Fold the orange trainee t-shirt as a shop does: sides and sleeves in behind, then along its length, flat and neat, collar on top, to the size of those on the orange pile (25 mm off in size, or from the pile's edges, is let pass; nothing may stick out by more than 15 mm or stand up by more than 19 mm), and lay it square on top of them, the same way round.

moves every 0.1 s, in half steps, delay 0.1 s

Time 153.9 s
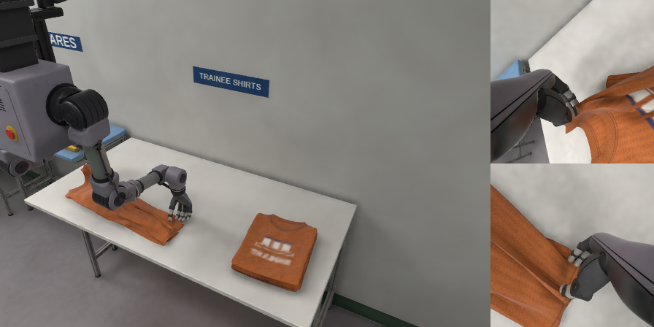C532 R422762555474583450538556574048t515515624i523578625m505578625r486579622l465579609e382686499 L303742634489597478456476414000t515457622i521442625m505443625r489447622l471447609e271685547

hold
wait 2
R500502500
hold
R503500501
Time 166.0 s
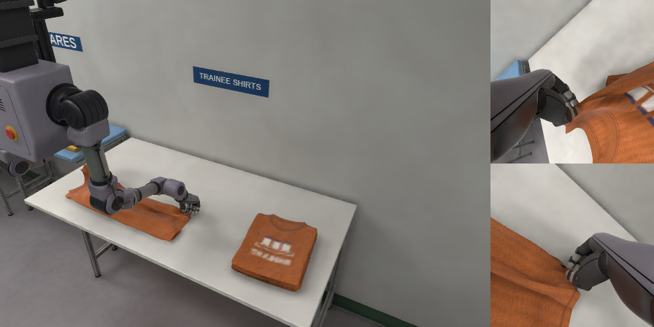C532 R434767572496600493546508589000t516544622i521558625m505560625r489555622l470557610e382687493 L303742634489597478456476414000t515457622i521442625m505443625r489447622l471447609e271685547

R497504499
Rl500499500
Rt503522489m500491497
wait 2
R499498498i499485494r500499500
R499494498500500500500l500499500
R499488498
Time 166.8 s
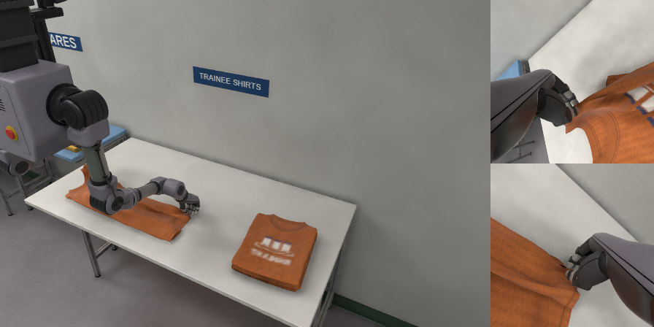C532 R434767572496600493546508589000t516544622i521558625m505559625r489554622l470556610e382687493 L303742634489597478456476414000t515457622i521442625m505443625r489447622l471447609e271685547

R502482499502500499500
R502478499
R502478499502500499500
R501476497502500499500
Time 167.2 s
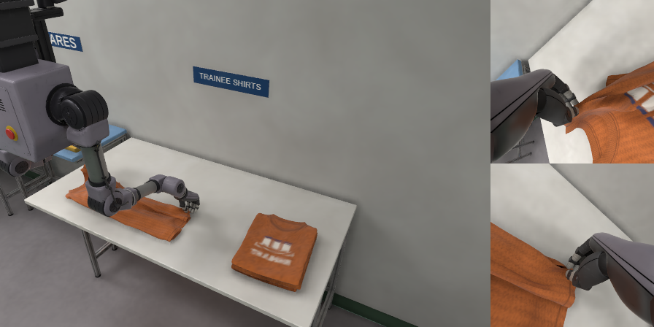C532 R434762571497600494546507589000t516544622i521558625m505559625r489554622l470555610e381687491 L303742634489597478456476414000t515457622i521442625m505443625r489447622l471447609e271685547

R503472497502500499500
R504470498502500499500
R504470498502500499500
R503466497502500499500
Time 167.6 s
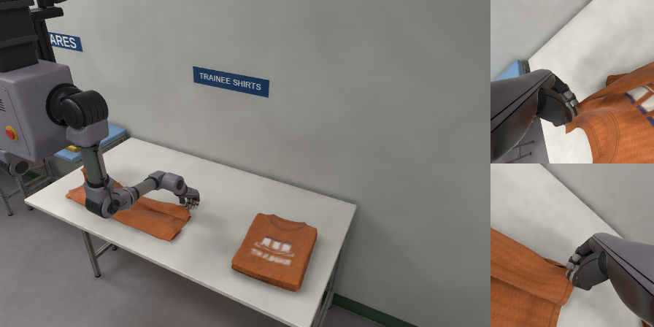C532 R435756571498600495546505589000t516544622i521558625m505559625r489554622l470555610e379687488 L303742634489597478456476414000t515457622i521442625m505443625r489447622l471447609e271685547

R505466496502500499500
R505464496502500499500
R505464498502500499500
R505466496502500499500
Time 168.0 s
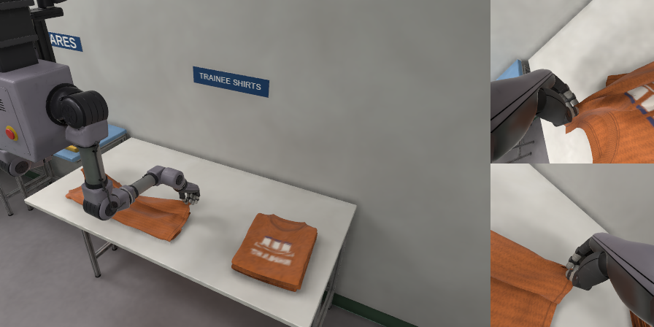C532 R436748570499600497546503589000t516544622i521558625m505559625r489554622l470555610e379687486 L303742634489597478456476414000t515457622i521442625m505443625r489447622l471447609e271685547

R506464495502500499500
R506464495502500499500
R505466496
R503470497502500499500
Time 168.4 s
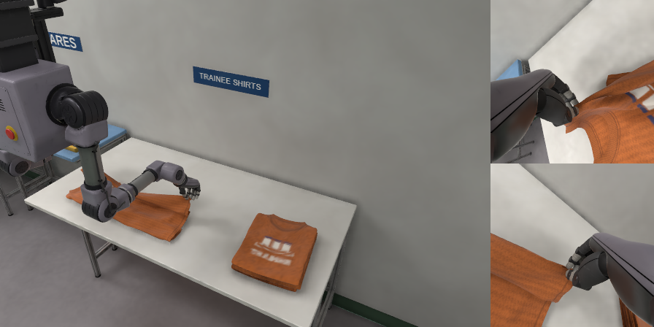C532 R437741569499600498546502589000t516544622i521558625m505559625r489554622l470555610e379687483 L303742634489597478456476414000t515457622i521442625m505443625r489447622l471447609e271685547

R503472497
R505476496
R504478498
R502488499
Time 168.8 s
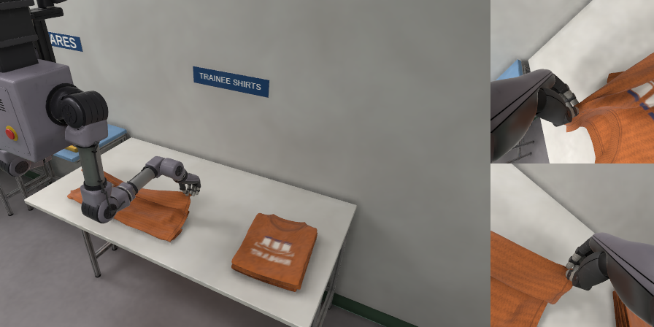C532 R438735568500600499546501589000t516544622i521558625m505559625r489554622l470555610e379687482 L303742634489597478456476414000t515457622i521442625m505443625r489447622l471447609e271685547

hold
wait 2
R500500500502500499500
hold
hold
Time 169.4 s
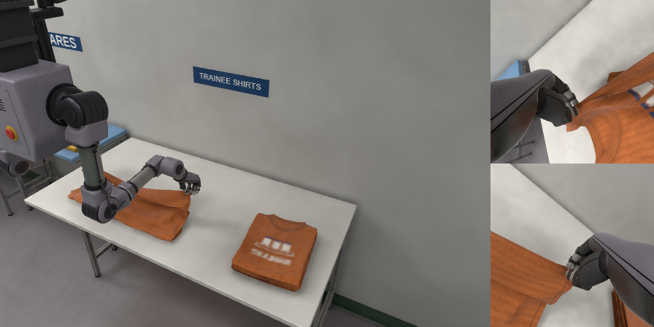C532 R438735568500600500546500589000t516544622i521558625m505559625r489554622l470555610e379687482 L303742634489597478456476414000t515457622i521442625m505443625r489447622l471447609e271685547

hold
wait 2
R505494506502500499500 L502500504
R508488514504500498500 L502500505
R511486519504500498500 L503500507
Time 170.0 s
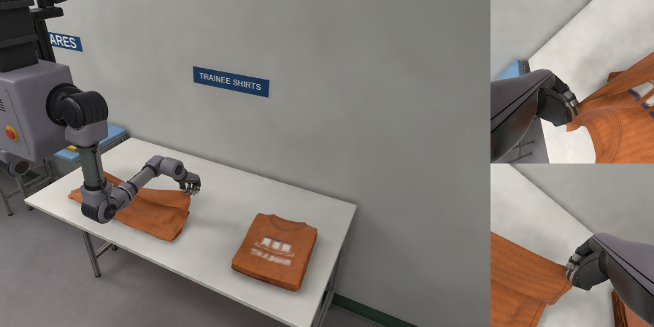C532 R438734569500600501546499589000t516544622i521558625m505559625r489554622l470555610e380687483 L303742634489597478456476414000t515457622i521442625m505443625r489447622l471447609e271685548

R512488521504500498500 L503502507
R515490524505500498500 L506502508
R516490526505500498500 L507500510
R517492528505500498500 L505500511
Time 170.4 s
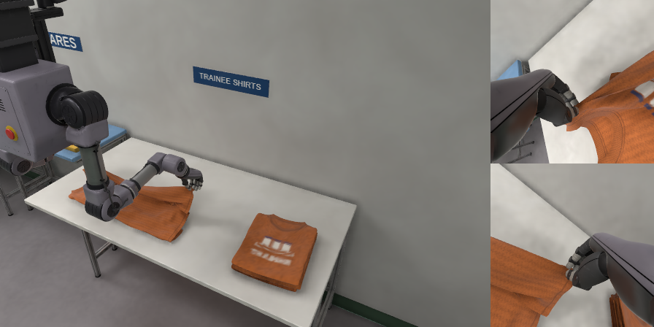C532 R441732574502600504546496589000t516544622i521559625m505559625r489554622l470555610e382687486 L304743636489597478456476414000t515457622i521442625m505443625r489447622l471447609e273685549

R516492530505500498500 L505502511
R516496530505500498500m500491496 L505502511
R516500530505500498500 L505502511
R518506529507500497500 L506504513
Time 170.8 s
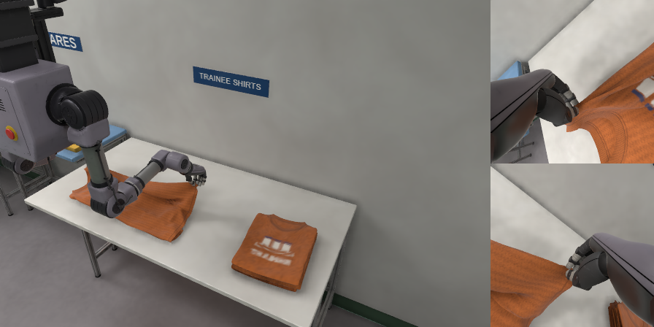C532 R444730581504600508546491589000t516544622i521559625m505559625r489554622l470555610e385687491 L305743638489597478456476414000t515457622i521442625m505443625r489447622l471447609e275685552

R518512531506500495500 L508504512
R519520533506500495500 L507504510
R517524534507500497500 L506506513
R517528532507500497500t503522489 L506508513
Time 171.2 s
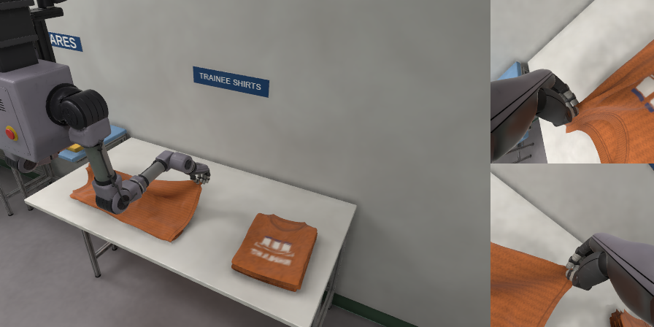C532 R448734588506599513545486588000t516544622i521559625m505559625r489554622l470555610e388686496 L306744640489597478456476414000t515457622i521442625m505443625r489447622l471447609e277685554

R517530532507500497500 L505510511
R516532530507500497500 L505510511
R515532528507500497500 L506510513
R515532528507500497500 L505510511
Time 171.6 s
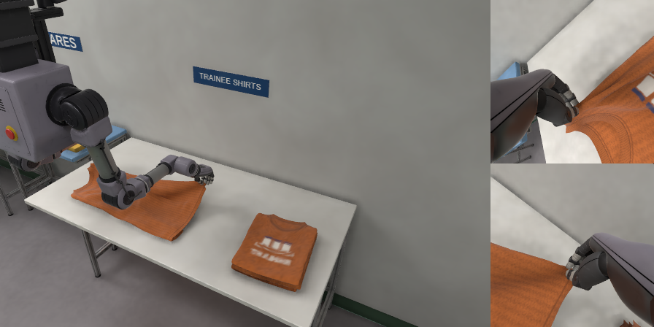C532 R452740595508598518545480587000t516544622i521559625m505559625r489554622l470555610e391685502 L307746643489597478456476414000t515457622i521442625m505443625r489447622l471447609e279685557

R513532525505500498500 L504512509
R512532523505500496500 L506512508
R512534523505500496500 L506510508
R512534521505500498500 L504510509
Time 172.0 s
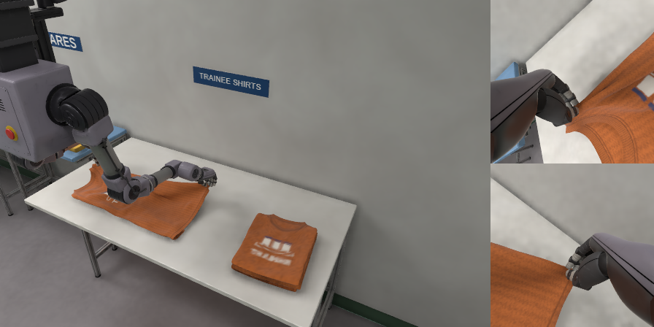C532 R455748600511597521544476587000t516544622i521559625m505559625r489554622l470555610e394684508 L309749645489597478456476414000t515457622i521442625m505443625r489447622l471447609e281684559

R511534519505500498500 L503510507
R510534517505500498500 L503510507
R509534516 L503510507
R508530514502500499500 L502508505
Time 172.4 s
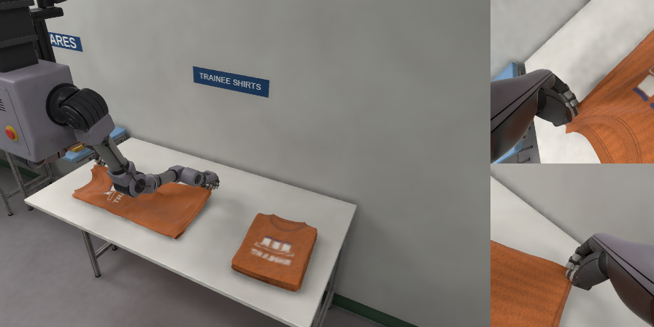C532 R457755605512596525544472586000t516544622i522559625m505559625r489554622l470555610e398681515 L309751647489597478456476414000t515457622i521442625m505443625r489447622l471447609e282684561

R508530514502500499500 L502508504
R508530512 L502510504
R507526510502500499500 L502508505
R506522508 L502506505
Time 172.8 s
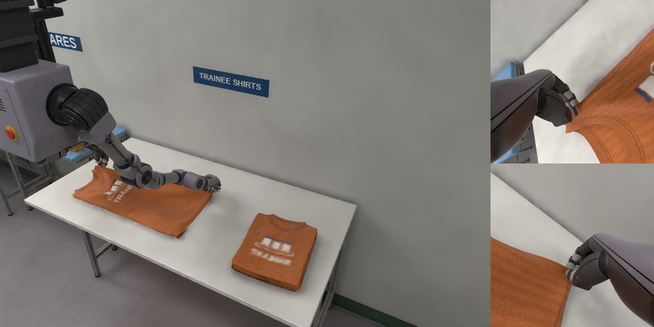C532 R459762608513596526543471585000t516544622i522559625m505559625r489554622l470555610e403676523 L310753648489597478456476414000t515457622i521442625m505443625r489447622l471447609e283683562

R505518506501500497500 L502506504
R504510505
hold
R502502499
